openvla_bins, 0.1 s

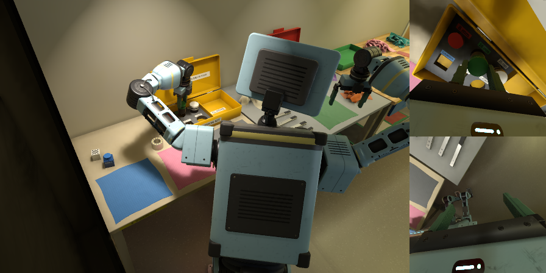R 595 -140 1137, -4 74 67, 99 10 -5, 110. L -122 -179 1447, -11 72 69, 47 -57 67, 43. Base. Camera 1742, 4 -75 -67

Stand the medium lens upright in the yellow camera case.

128 128 128 128 128 128 255 128 130 130 128 128 128 76 128 128 128
